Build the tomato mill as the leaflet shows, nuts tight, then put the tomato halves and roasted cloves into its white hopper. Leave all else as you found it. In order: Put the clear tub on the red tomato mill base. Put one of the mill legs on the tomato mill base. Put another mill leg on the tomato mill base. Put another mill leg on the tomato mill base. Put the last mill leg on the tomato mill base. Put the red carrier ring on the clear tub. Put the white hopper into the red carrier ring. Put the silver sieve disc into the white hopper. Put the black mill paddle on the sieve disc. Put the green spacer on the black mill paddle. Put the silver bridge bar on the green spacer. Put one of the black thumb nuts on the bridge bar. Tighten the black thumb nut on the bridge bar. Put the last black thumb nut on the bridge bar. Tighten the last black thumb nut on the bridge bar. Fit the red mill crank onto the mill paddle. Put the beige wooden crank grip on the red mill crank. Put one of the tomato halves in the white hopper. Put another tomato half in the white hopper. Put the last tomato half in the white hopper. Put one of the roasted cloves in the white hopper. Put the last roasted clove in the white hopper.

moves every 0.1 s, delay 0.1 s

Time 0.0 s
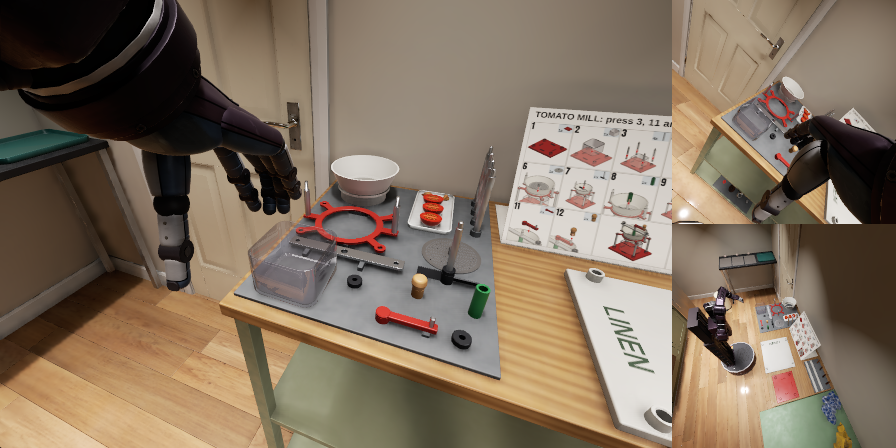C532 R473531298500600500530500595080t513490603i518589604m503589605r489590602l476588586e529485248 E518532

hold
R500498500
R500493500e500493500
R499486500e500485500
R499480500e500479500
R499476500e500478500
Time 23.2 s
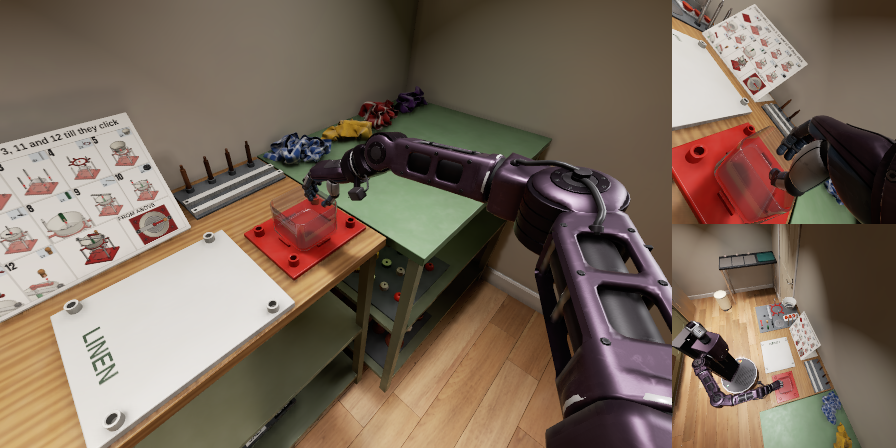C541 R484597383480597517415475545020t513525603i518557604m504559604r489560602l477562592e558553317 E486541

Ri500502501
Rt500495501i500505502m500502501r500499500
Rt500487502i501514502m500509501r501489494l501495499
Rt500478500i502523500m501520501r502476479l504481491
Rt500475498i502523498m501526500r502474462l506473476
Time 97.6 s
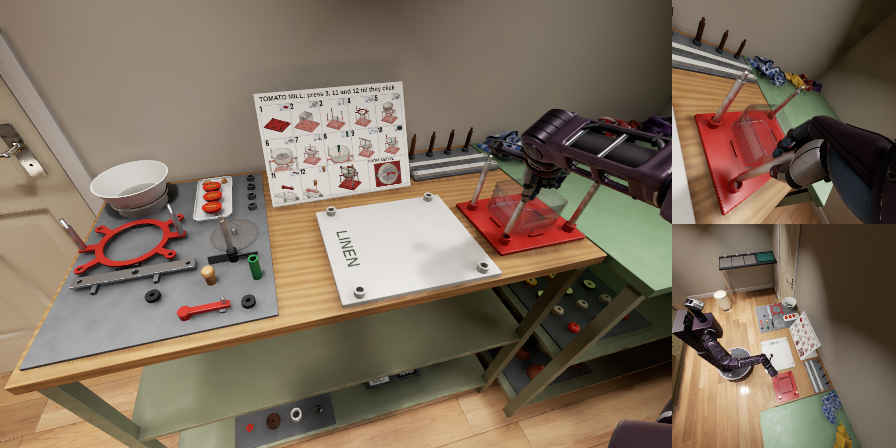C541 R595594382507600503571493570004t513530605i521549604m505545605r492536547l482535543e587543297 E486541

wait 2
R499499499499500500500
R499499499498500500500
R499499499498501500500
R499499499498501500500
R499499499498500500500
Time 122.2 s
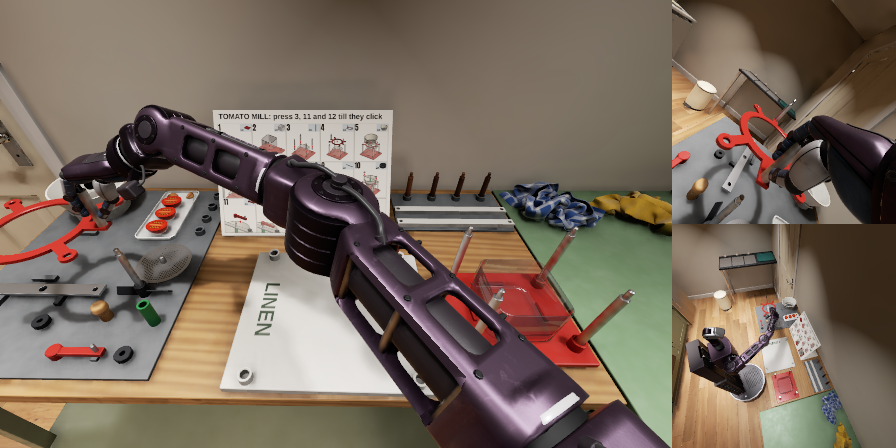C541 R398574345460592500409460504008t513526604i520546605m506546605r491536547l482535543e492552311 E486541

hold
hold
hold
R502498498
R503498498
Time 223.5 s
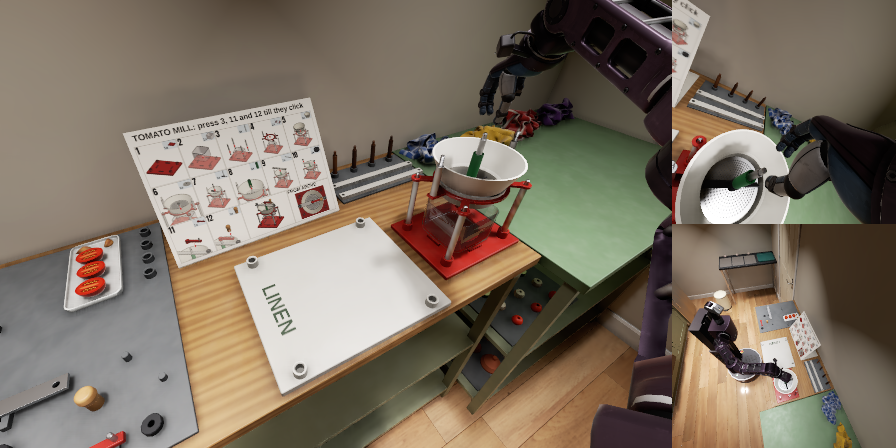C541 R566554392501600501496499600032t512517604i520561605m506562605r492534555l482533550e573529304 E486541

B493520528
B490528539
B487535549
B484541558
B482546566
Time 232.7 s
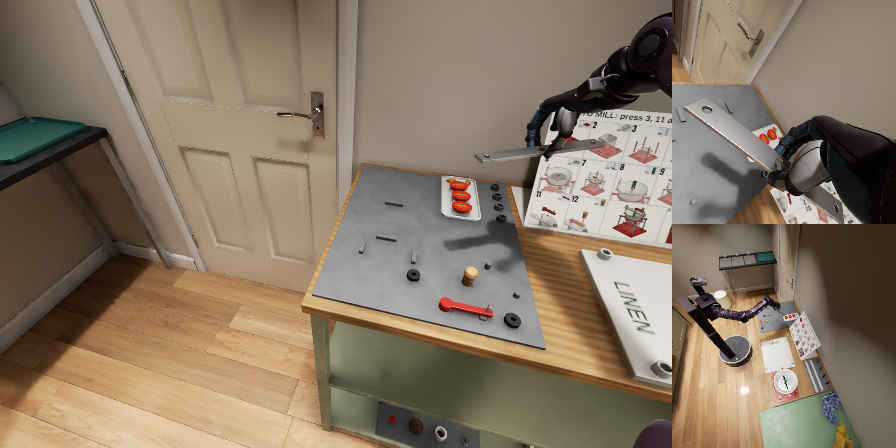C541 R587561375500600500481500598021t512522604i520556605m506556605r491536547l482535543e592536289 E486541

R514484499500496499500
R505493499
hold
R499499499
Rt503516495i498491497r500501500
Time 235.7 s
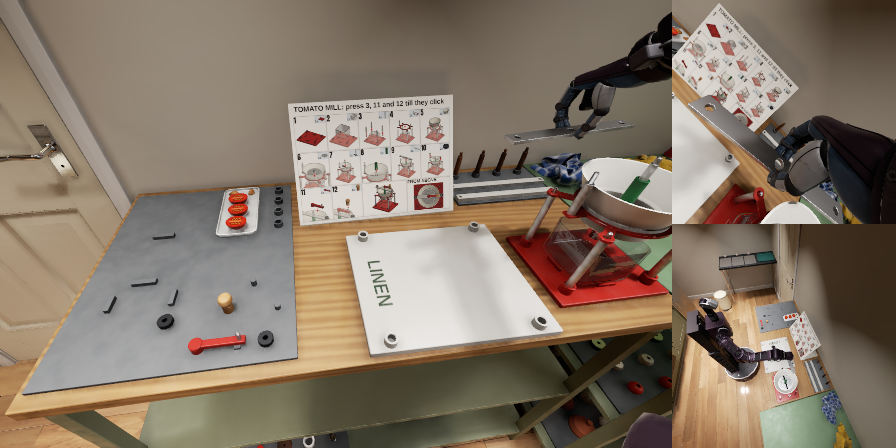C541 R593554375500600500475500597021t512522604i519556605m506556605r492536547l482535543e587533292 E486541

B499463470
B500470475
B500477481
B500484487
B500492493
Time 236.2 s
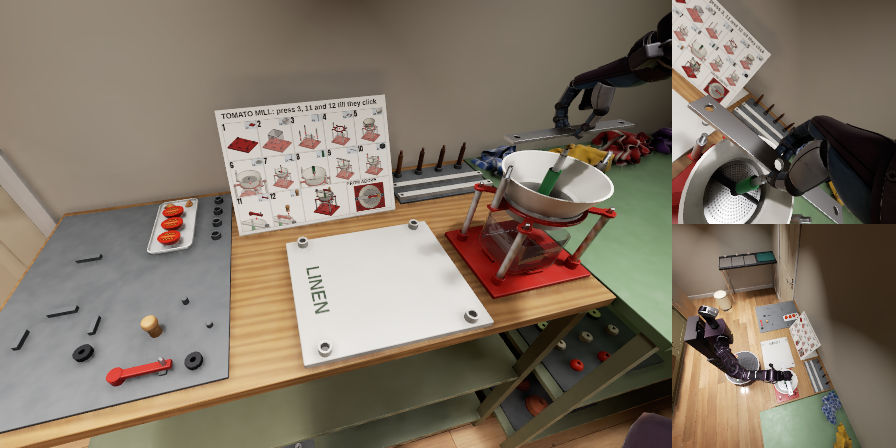C541 R593554375500600500475500597021t512522604i519556605m506556605r492536547l482535543e586533293 E486541

hold
hold
hold
hold
R500501499
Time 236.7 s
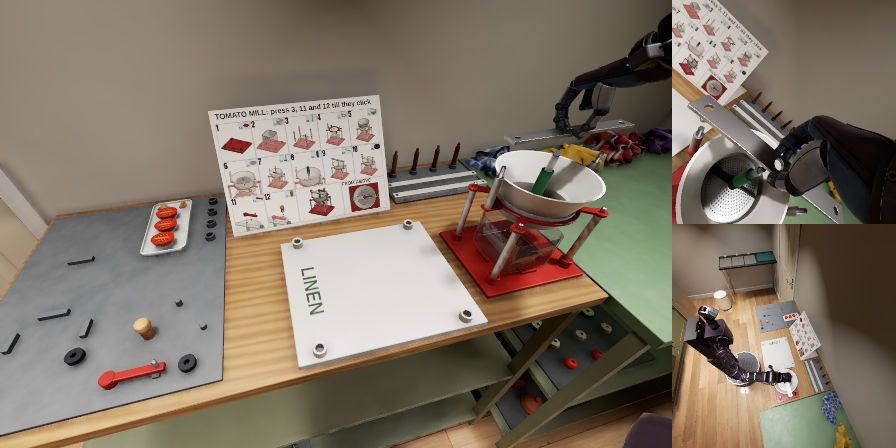C541 R594554375500600500475500597021t512522604i519556605m506556605r492536547l482535543e588533293 E486541

R498508499
R497515500500499501500
R498512499
R499505499
hold
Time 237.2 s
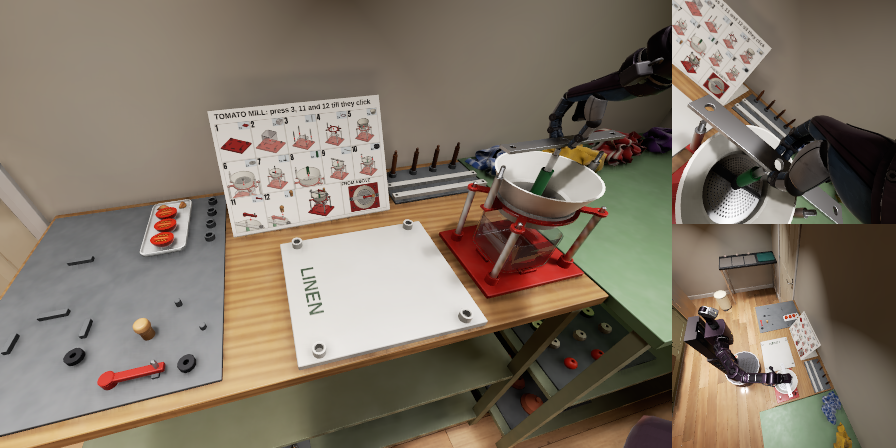C541 R593559376499600500474500597021t512522604i519556605m506556605r492536547l482535543e589535292 E486541

hold
R497501499501501500500
R497503499503502500500
R498508498
R499511498
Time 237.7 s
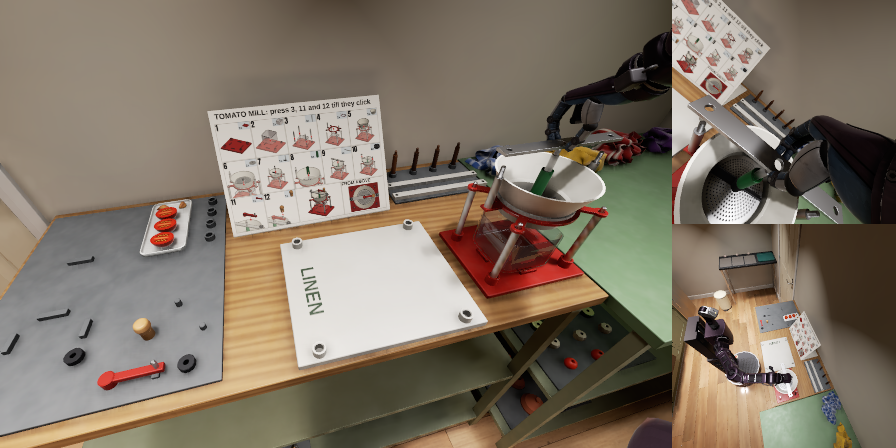C541 R593560376499600502476498597021t512522604i519556605m506556605r492536547l482535543e591537291 E486541

R499513498
R499513498
R499512498
R499512499
R499513499
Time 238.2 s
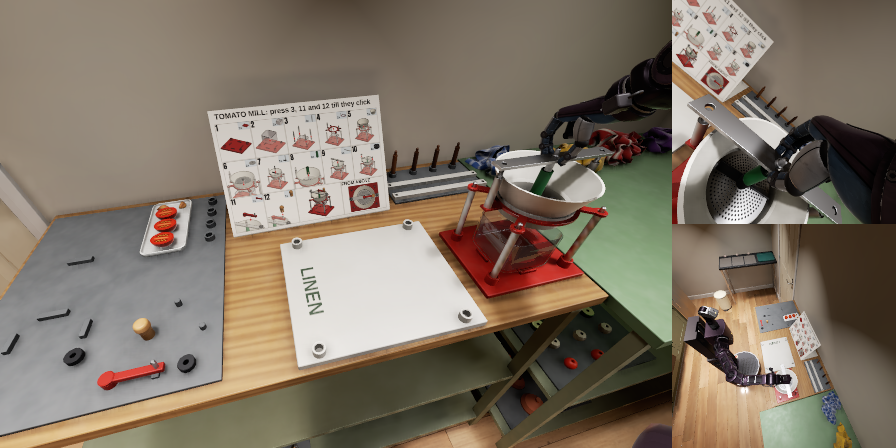C541 R593568376499600502476498597021t512522604i519556605m506556605r492536547l482535543e594541288 E486541

R499512499
R499508499
hold
hold
Rt501508498i500495499m500496499
Rt501500500i500499500m500499500
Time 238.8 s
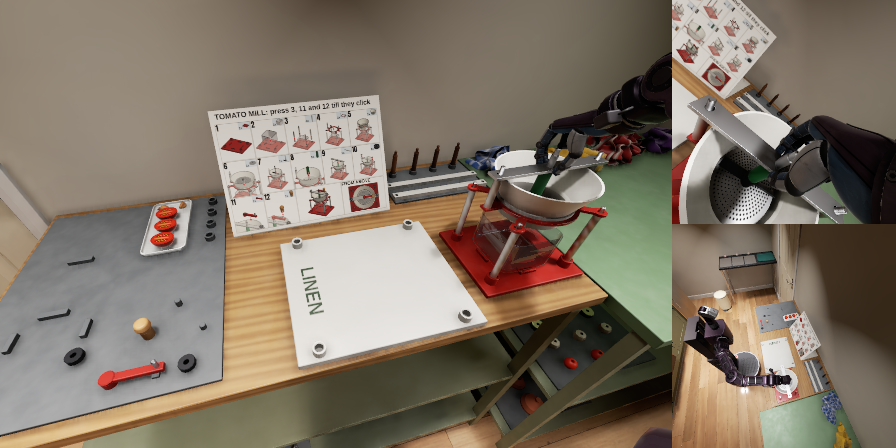C541 R593572376499600502476497597022t512521604i520556605m506556605r492536547l482535543e594542288 E486541

Rt500498500i500502500m500502500
Rt500496500i500504500m500504500
Rt500494500i500507500m500507500r500500501l500500501
Rt500494500r500500503l501498502
Rt500497500r500499503l500498504
Rr500498506l500499503
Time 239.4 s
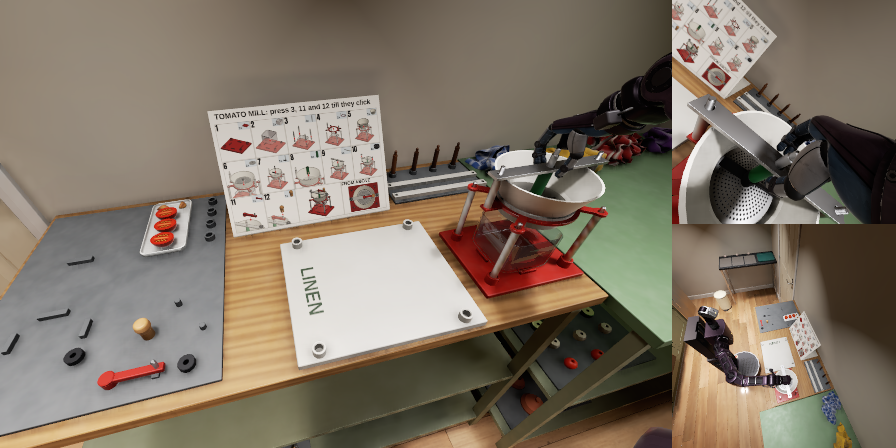C541 R593572376499600502476497597036t512515604i520563605m506563606r492536549l482533545e594542288 E486541

R499494499l500500502
R499484499r500500503l500501503
R498474499r500500502
R498466499l500500501
R499465499t500498500i500502500m499502500l500500501
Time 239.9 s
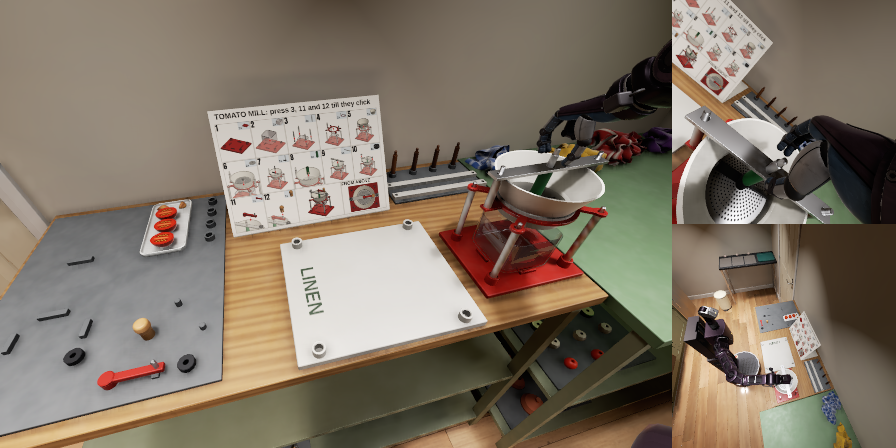C541 R593564376498600502476497597036t512515604i520564605m506564606r492535554l482534549e593540289 E486541

R499471499r500499501e490483506
R499481499500500499500
hold
R499498499l501499501
hold
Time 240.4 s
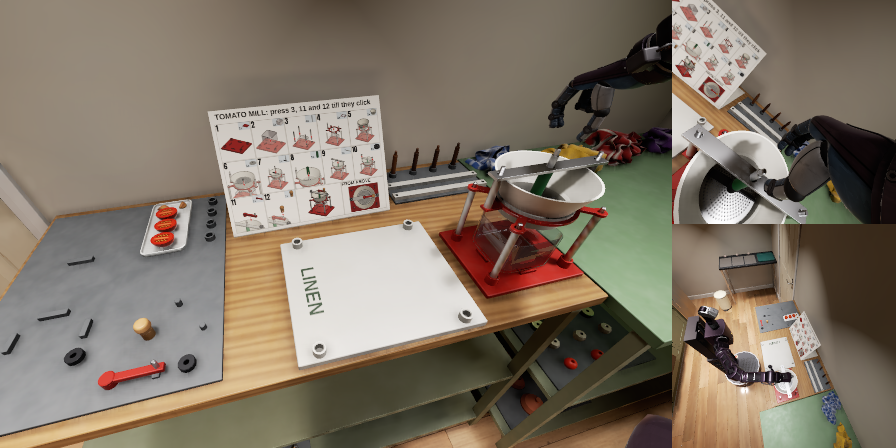C541 R593554376499600502476498597040t512513604i520565605m505566606r492534556l482533550e589534291 E486541

hold
B502498505
B509493518
B519487536
B527481551
B531478559
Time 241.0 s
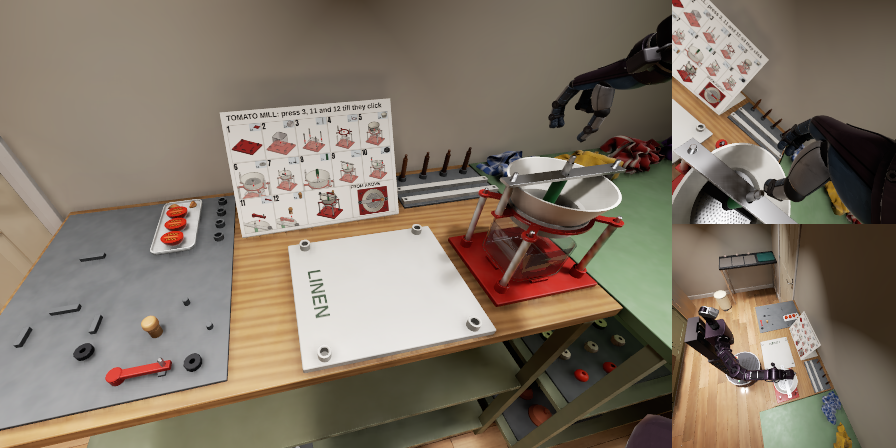C541 R593554376499600503476497597040t512513604i520565605m505566606r492533556l482533550e588534297 E486541

B532478561
B528481554
B520486540
B511492522
hold
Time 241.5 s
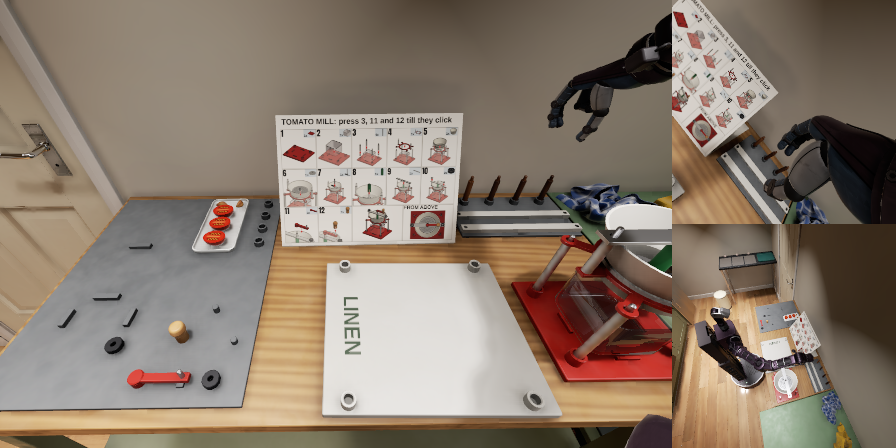C541 R592555375499600502476498597040t512513604i520565605m505566606r492533556l482533550e589534290 E486541

hold
hold
hold
hold
hold
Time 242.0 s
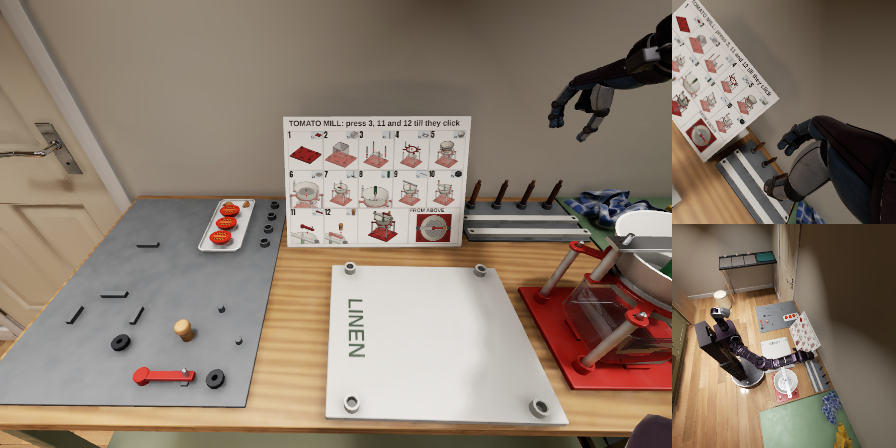C541 R593554376499600502476498597040t512513604i520565605m505566606r492533556l482533550e589534291 E486541

R499499498
hold
hold
hold
R486505493500495500500
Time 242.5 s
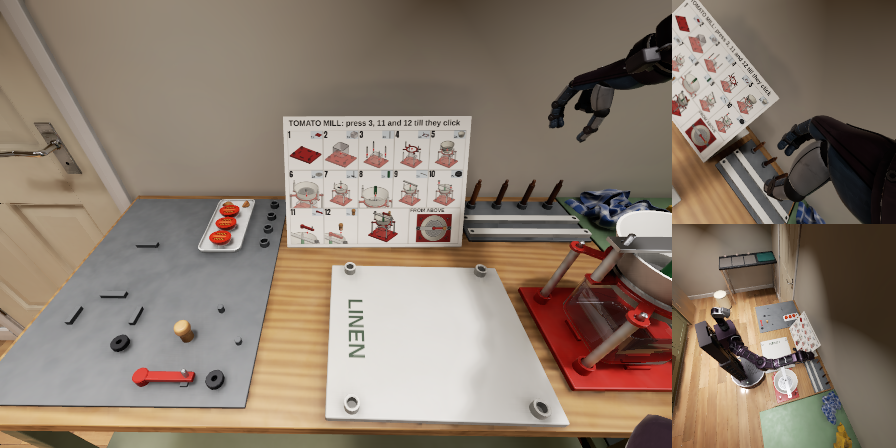C541 R593554376499600502476498597040t512513604i520565605m505566606r492533556l482533550e589534291 E486541

R472510486500489500500
R461514480500485500500
R455517477500482500500
R451519475500480500500
R451519475499480500500
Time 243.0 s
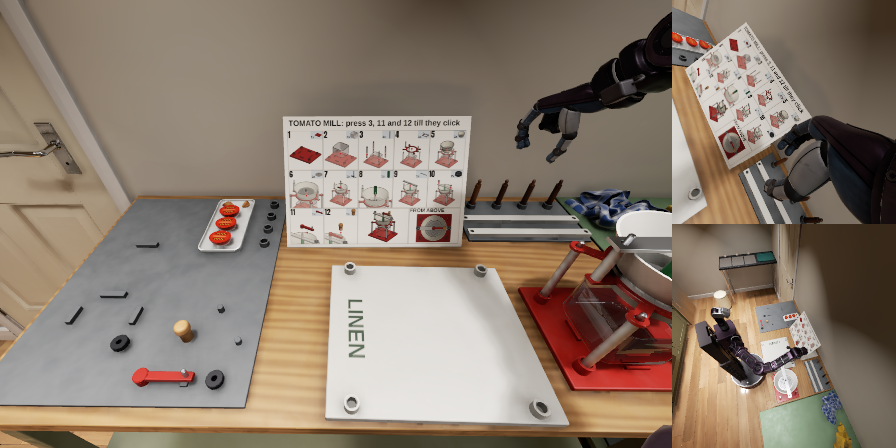C541 R574562366500600503451498587040t512513604i520565605m505566606r492533556l482533550e596541284 E486541

R450519475499480500500
R451519476499481501500e503504496
R451519476499481501500
R451519476500480501500
R450520476500480500500
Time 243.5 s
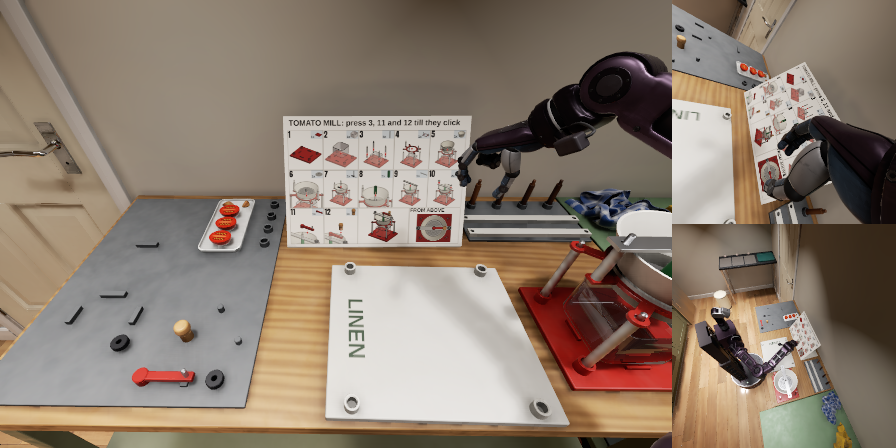C541 R548572354499600502424498565040t512513604i520565605m505566606r492533556l482533550e598544283 E486541

R451519476499480500500
R451519476499480500500
R451519476500480501500e491496513
R451519475500480501500
R452519476500481500500
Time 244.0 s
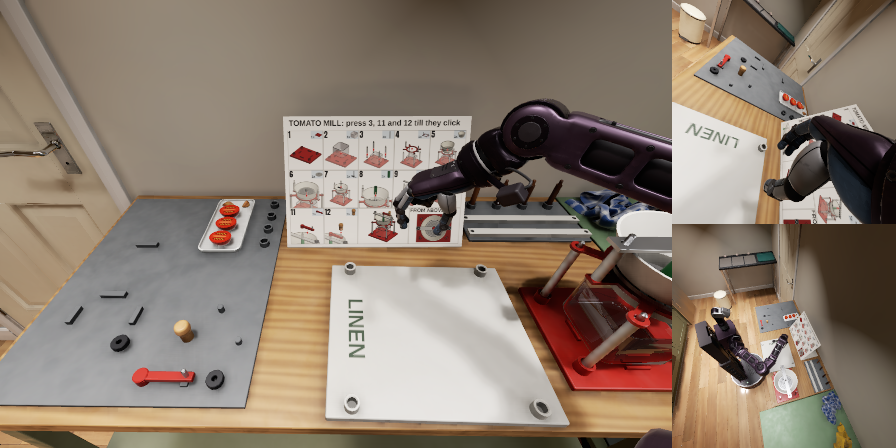C541 R523583341499600502406499533040t512513604i520565605m505566606r492533556l482533550e594543289 E486541

R451519476499481500500
R451519476499480500500
R451520475500480500500e474496526
R452519476500481500500e470497527
R452519476500481500500e466501528
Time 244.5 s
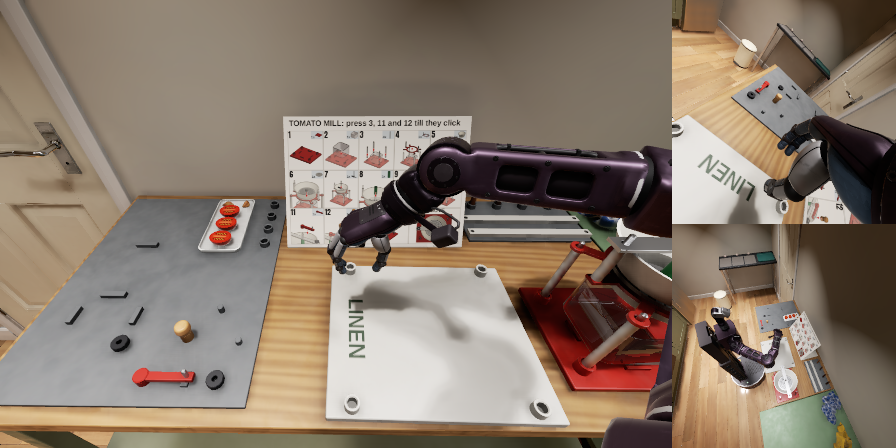C541 R498593329500600501400500498040t512513604i520565605m505566606r492533556l482533550e580541303 E486541

R452519476500481501500e461504528
R452519476500481501500e459505526
R452519476500481500500e454507525
R452519476500481500500e450512523
R452518476500481500500e449514519
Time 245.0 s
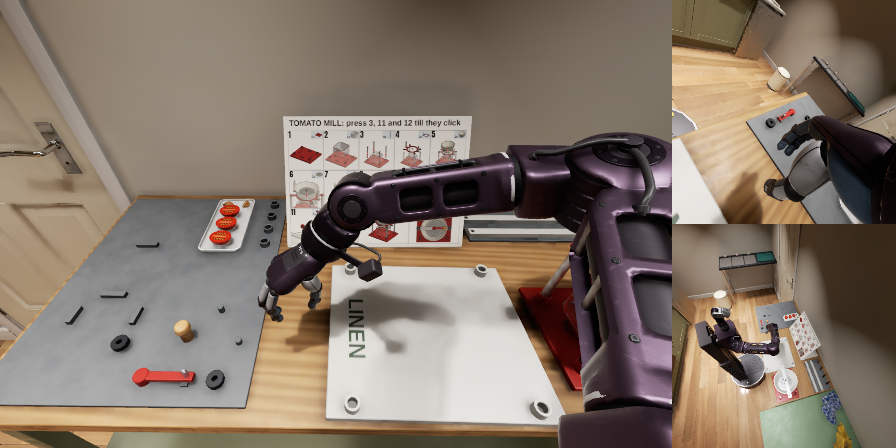C541 R473604316500600500407500464040t512513604i520565605m505566606r492533556l482533550e557544317 E486541

R452519476500481501500e448515515
R453519476500481501500e445518511
R455518477500482500500e447517506
R458518478500484500500
R471519485501489500500
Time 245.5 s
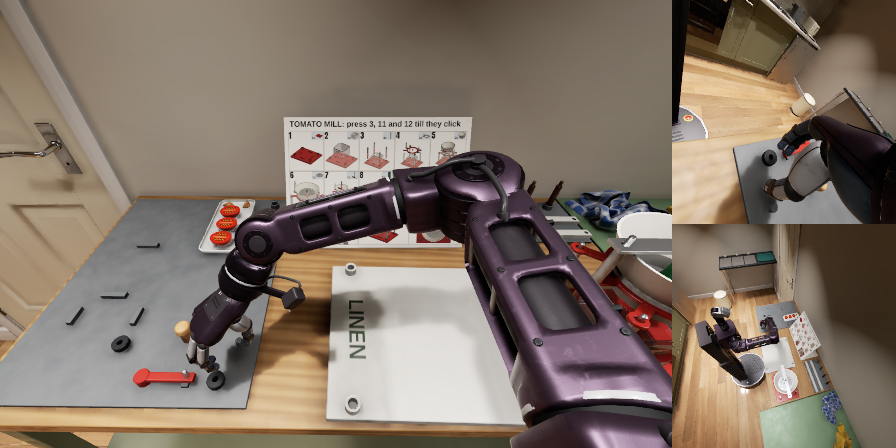C541 R449613304501600500424500435040t512513604i520565605m505566606r492533556l482533550e529553322 E486541

R485518492501494501500
R495513496
R499505499
R500501499500500500500
hold
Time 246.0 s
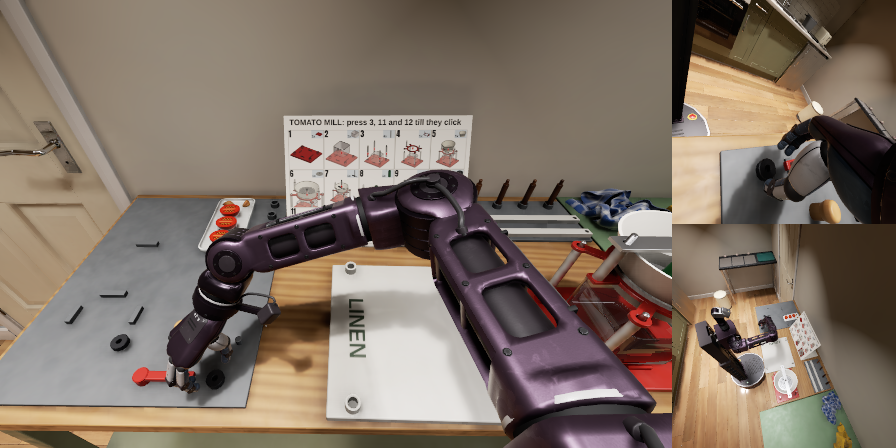C541 R445619302500600500428500431040t512513604i520565605m505566606r492533556l482533550e523558321 E486541

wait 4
R500500500
R501500500
hold
hold
hold
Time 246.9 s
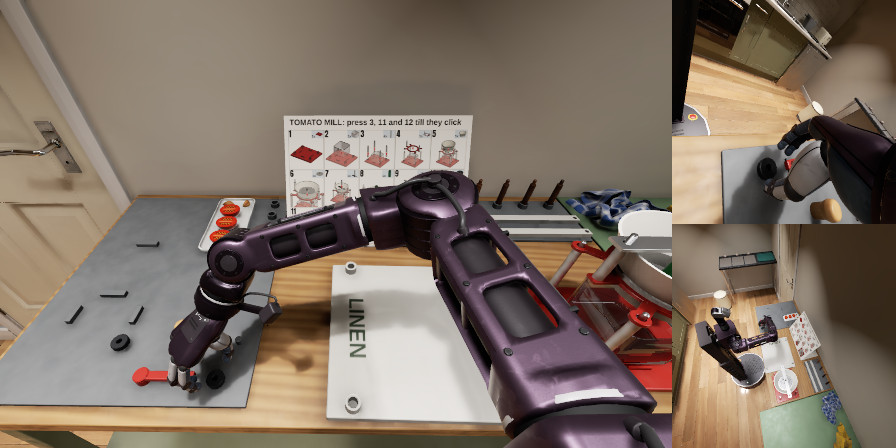C541 R446619303500600500428500431040t512513604i520565605m505566606r492533556l482533550e524558321 E486541

R499507498
R499513498
R499515498
R500513499
R500508499
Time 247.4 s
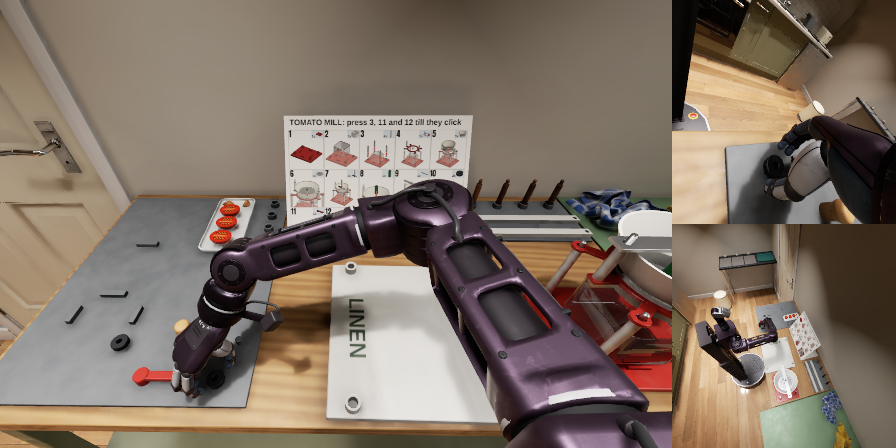C541 R446625302500600500428500431040t512513604i520565605m505566606r492533556l482533550e523562321 E486541

hold
R499501499
Rt500505500i500495500m500494500
hold
Ri500495500
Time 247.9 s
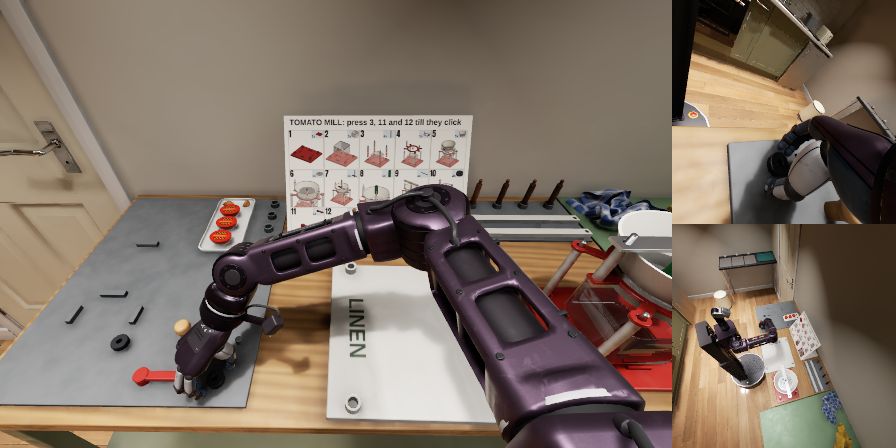C541 R446626303500600500428500431033t512516604i520562605m505562606r492533556l482533550e523562321 E486541

Rt500504500i500495500m500494500
Rt500504500i500495500m500494500
Ri500495500m500494500
Rt500504500i500495500m500494500
Rt500499500i500495500m500499499
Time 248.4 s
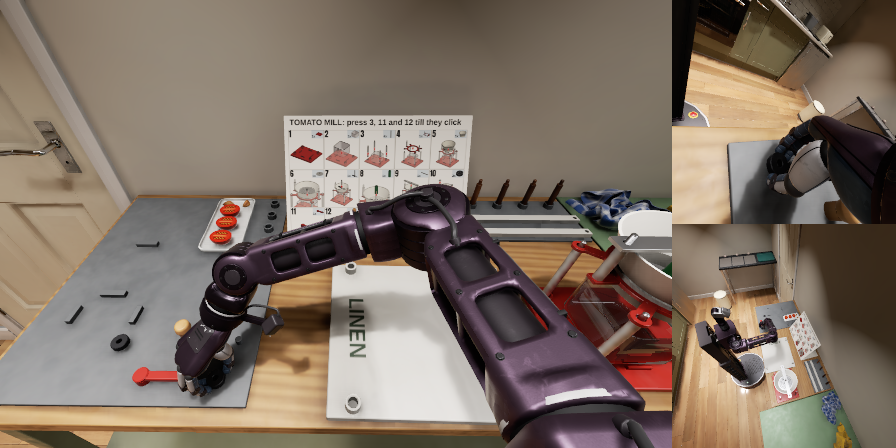C541 R446626303500600500428500431023t512520605i520556606m505555606r492533556l482533550e523562321 E486541

Rt501504499i500498499m500497498
Rt501514497i499495498m500494497r500501498l500500499
R500498499t502524493i499492497m500490496r500500497l500500498
R500490498t502525492i499489497m500489496
R500480499i499488496m500488495r500500498l501500498e501485501
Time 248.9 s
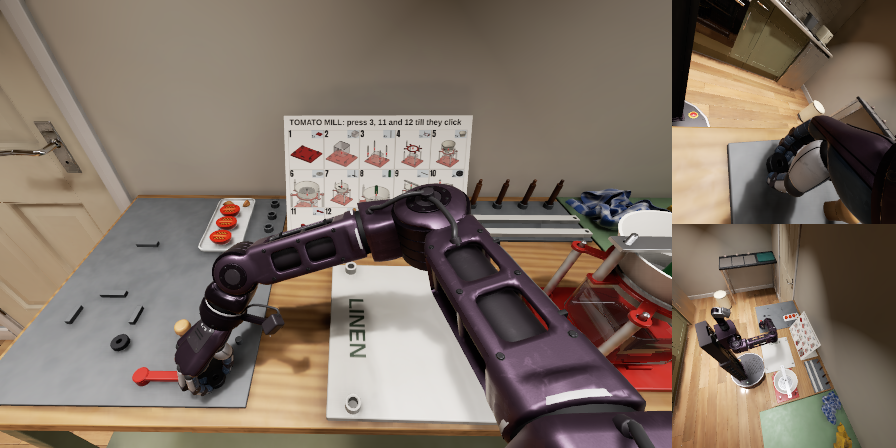C541 R446624302500600500428500431020t513522604i520555605m505554605r492534553l482533548e524561321 E486541

R503469501500501500500r500500498l501501498e507477502
R508461505500502500500t501516495i498491497m499491497r500500498e514475502
R518460509500503500500t502517495i498491497m499491497r500500498l500500498e523477501
R526460514500504500500t502516495m499492497r500500498l500500498e532475499
R530463516500505499500t502518495m500491497r500500498
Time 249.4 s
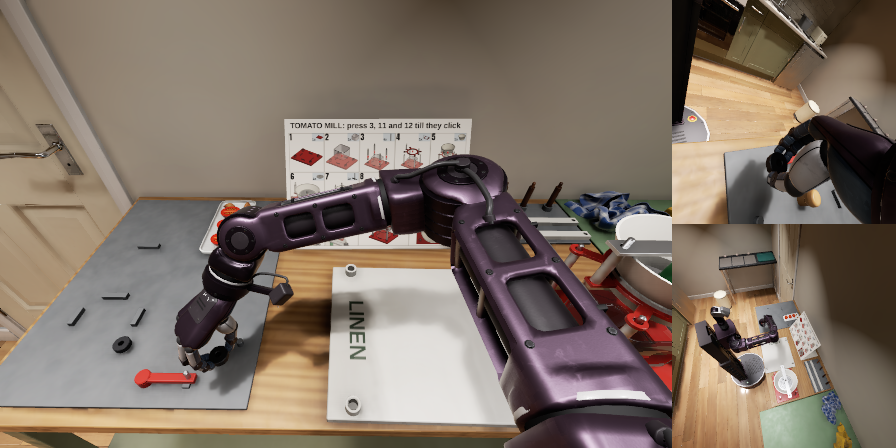C541 R453606307500600500425500434019t513521604i520554605m505553605r492534551l482533546e533549322 E486541

R529461517500505499500t501520494i498489497m500490496r500500498l500500498
R529461517500505500500t501523492i498488496r500501498
R529462517500505500500t502524492m500489495l500501499
R530461517500505499500l500501499e529482491
R529461517500505499500r500501499e526482490
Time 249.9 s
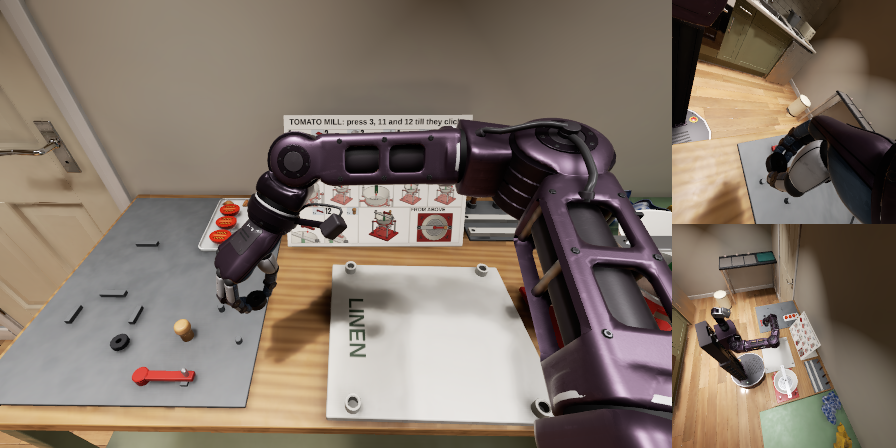C541 R469585316500600500419500441019t513522604i520554605m506553605r492534548l482534544e551539318 E486541

R528462516500505500500e524484489
R528462516499505500500e522487489
R528462517499505499500e519487489
R527464516500504499500r499501499l500501500
R521471512500503499500
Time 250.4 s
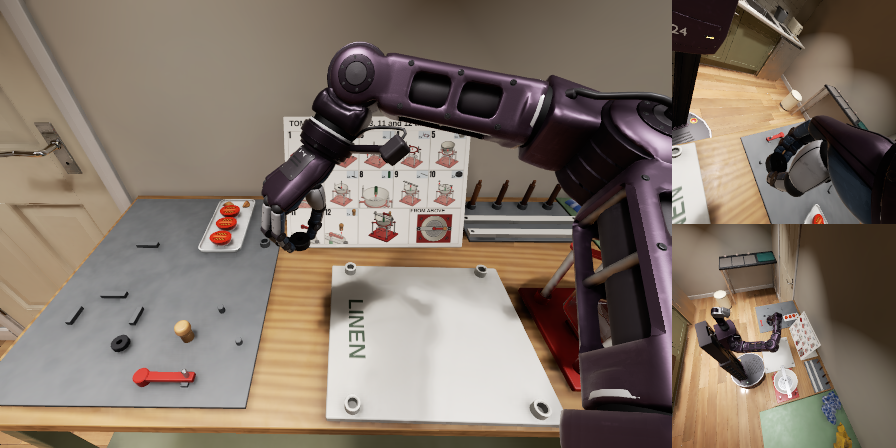C541 R484565325500600500414500449019t513522604i520554605m506553605r492535547l482535543e561533312 E486541

R515479508500503499500e507490493
R507489504e504492495
Rt501517495i498491497m499493497e501496498
R499499499
hold
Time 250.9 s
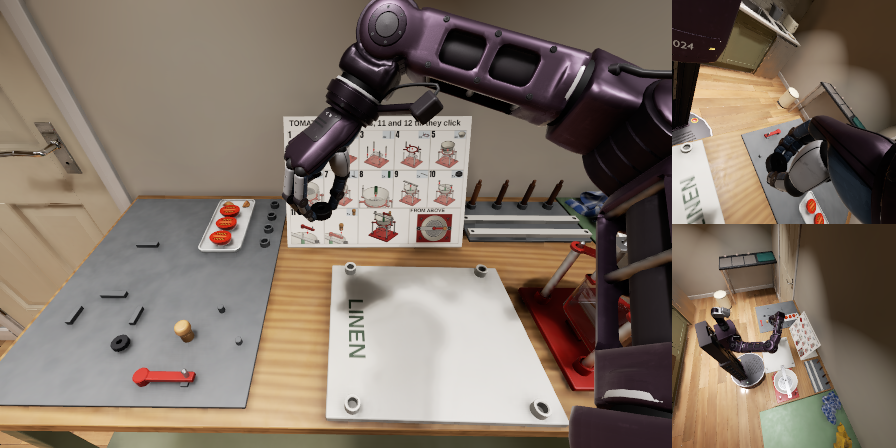C541 R489559328500600500413500451019t513522604i520554605m505553605r491536547l482535543e563529310 E486541

hold
B499495497
B498486493
B497476488
R504500499 B495467483
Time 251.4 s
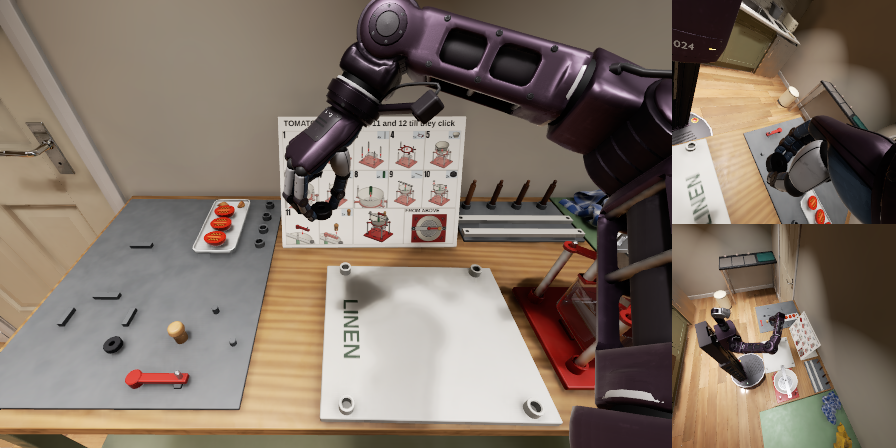C541 R489559328501600500413501451019t513522604i520555605m505553605r491536547l482535543e563530311 E486541

B493458479
B492451476
B492447473
B491443471
B490441470
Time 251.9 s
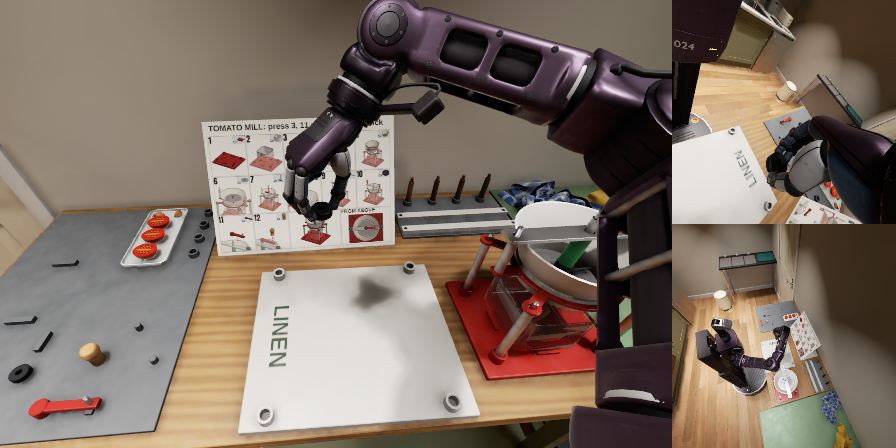C541 R489559328500600500413500451019t513522604i520555605m505553605r491536547l482535543e564530310 E486541

B490440470
B490442470
B491445472
B492450475
B493456478
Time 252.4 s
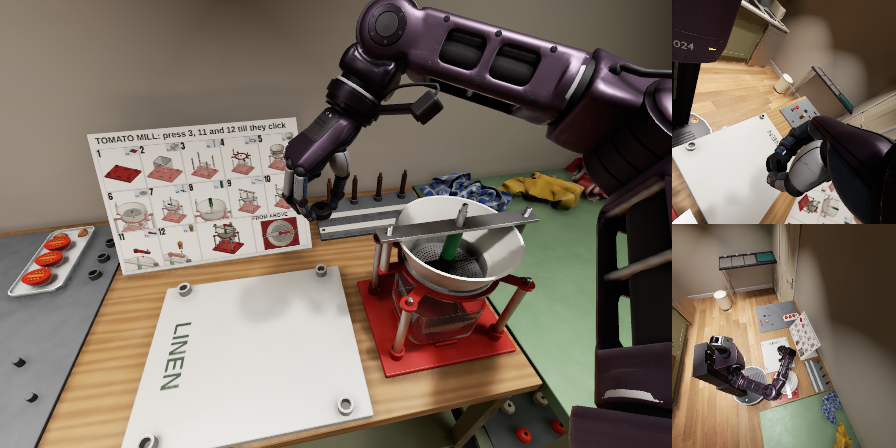C541 R488559328500600500413500451019t513522604i520555605m505553605r491536547l482535543e562529310 E486541

B494463481
B496473486
B498482491
hold
hold
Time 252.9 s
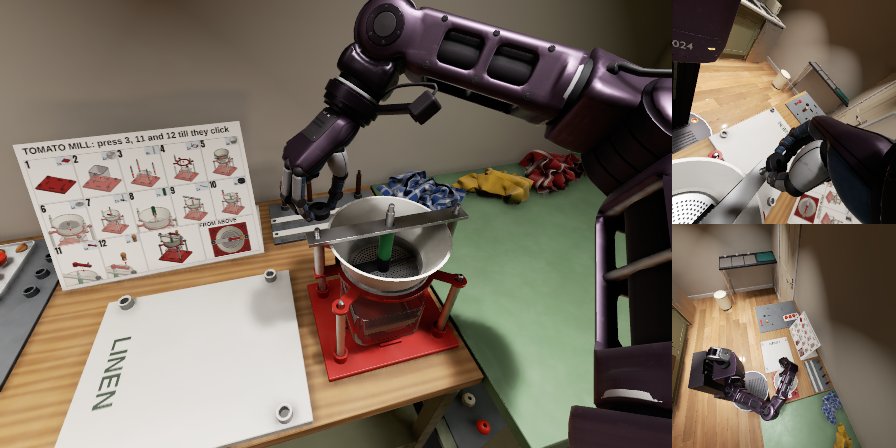C541 R488559328500600500413500451019t513522604i520555605m505553605r491536547l482535543e562529310 E486541

hold
hold
Rt500517495
hold
hold
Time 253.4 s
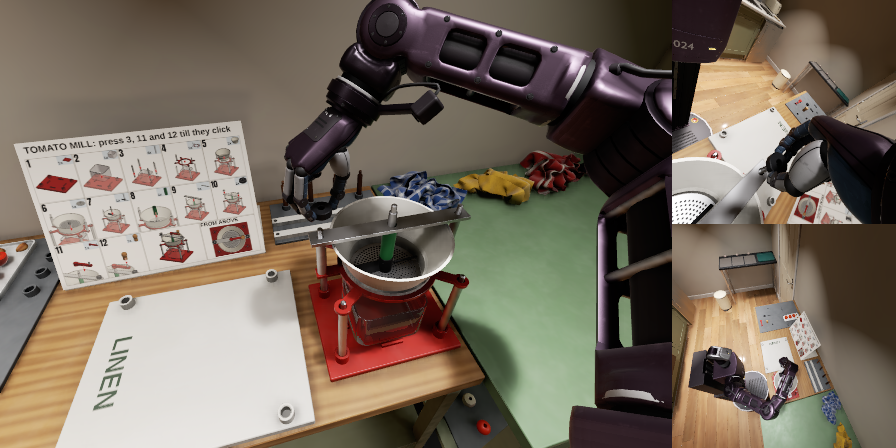C541 R489559328500600500413500451019t512522604i520555605m505553605r491536547l482535543e563530310 E486541

hold
hold
hold
R499506500
R497511500
